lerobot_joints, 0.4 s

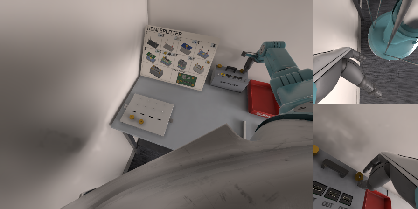R joints 28 55 4 39 35 -50 17, 397 -763 953, -1 1 -100, 57 -82 -2, 17, tips 13 24 125, 15 67 125, 6 44 74. L joints -34 12 -9 79 10 -49 6, -22 256 644, -71 0 -70, -70 3 71, 96, tips 15 12 123, 21 -106 124, 4 -106 125. Torso joints 437. Base. Head -26 57. Camera 95 -30 1480, 49 -23 -84, -43 -90 0
{"right_j1.pos": 28.2, "right_j2.pos": 55.3, "right_j3.pos": 4.0, "right_j4.pos": 38.8, "right_j5.pos": 35.4, "right_j6.pos": -49.6, "right_j7.pos": 17.3, "right_grip.pos": 17, "right_thumb_x.pos": 13.3, "right_thumb_y.pos": 23.8, "right_thumb_z.pos": 124.6, "right_index_x.pos": 15.3, "right_index_y.pos": 67.1, "right_index_z.pos": 124.9, "right_middle_x.pos": 6.2, "right_middle_y.pos": 43.5, "right_middle_z.pos": 74.0, "left_j1.pos": -34.0, "left_j2.pos": 12.2, "left_j3.pos": -9.2, "left_j4.pos": 79.2, "left_j5.pos": 9.6, "left_j6.pos": -49.3, "left_j7.pos": 6.5, "left_grip.pos": 100, "left_thumb_x.pos": 15.1, "left_thumb_y.pos": 12.0, "left_thumb_z.pos": 123.1, "left_index_x.pos": 21.2, "left_index_y.pos": -105.7, "left_index_z.pos": 124.2, "left_middle_x.pos": 4.1, "left_middle_y.pos": -106.2, "left_middle_z.pos": 125.3, "t1.pos": 437.3, "forward.pos": 0.0, "left.pos": 0.0, "turn_left.pos": 0.0, "pan.pos": -25.5, "tilt.pos": 57.4}

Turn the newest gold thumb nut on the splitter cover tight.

{"right_j1.pos": 36.3, "right_j2.pos": 53.1, "right_j3.pos": 0.6, "right_j4.pos": 32.8, "right_j5.pos": 32.0, "right_j6.pos": -48.2, "right_j7.pos": 16.5, "right_grip.pos": 18, "right_thumb_x.pos": 15.5, "right_thumb_y.pos": 24.7, "right_thumb_z.pos": 124.6, "right_index_x.pos": 15.4, "right_index_y.pos": 68.6, "right_index_z.pos": 125.5, "right_middle_x.pos": 6.1, "right_middle_y.pos": 43.6, "right_middle_z.pos": 74.2, "left_j1.pos": -34.0, "left_j2.pos": 12.2, "left_j3.pos": -9.2, "left_j4.pos": 79.3, "left_j5.pos": 9.5, "left_j6.pos": -49.4, "left_j7.pos": 6.6, "left_grip.pos": 100, "left_thumb_x.pos": 15.1, "left_thumb_y.pos": 12.0, "left_thumb_z.pos": 123.1, "left_index_x.pos": 21.2, "left_index_y.pos": -105.6, "left_index_z.pos": 124.2, "left_middle_x.pos": 4.1, "left_middle_y.pos": -106.2, "left_middle_z.pos": 125.3, "t1.pos": 437.3, "forward.pos": 0.0, "left.pos": -0.1, "turn_left.pos": 0.0, "pan.pos": -25.4, "tilt.pos": 57.4}
